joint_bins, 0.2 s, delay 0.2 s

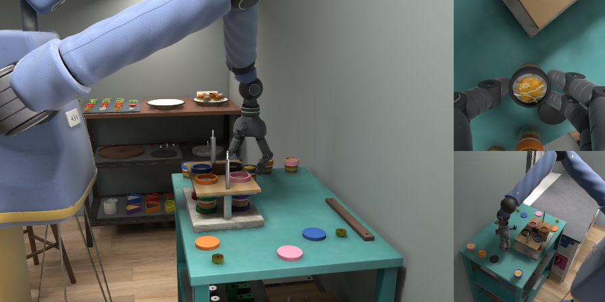R joints 119 3 -119 105 -57 21 46, 664 145 63, 0 1 -100, -81 59 0, 44, tips 0 -35 176, 15 31 178, -15 32 178. Torso joints 615. Base. Camera 454 -1282 530, 9 96 -27, 100 -9 0

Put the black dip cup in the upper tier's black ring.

140 136 126 132 129 139 103 49 128 128 128 128 128 128 128 128 128 129 128 128 128
